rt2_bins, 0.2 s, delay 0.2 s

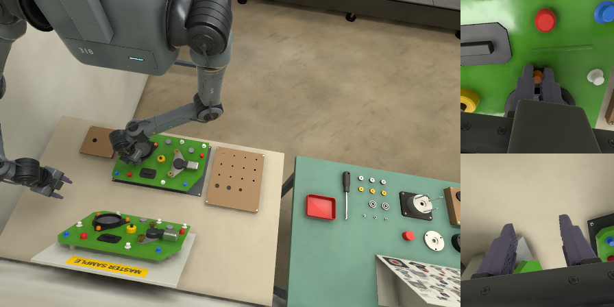R 370 -284 151, 0 0 -100, -99 15 1, 54. L 180 -78 59, 1 0 -100, -27 -96 0, 12. Base. Camera 540 354 1135, -40 -1 -92, -15 99 5

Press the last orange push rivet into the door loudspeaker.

0 128 128 128 128 128 128 109 128 128 128 128 128 128 113 128 128 128
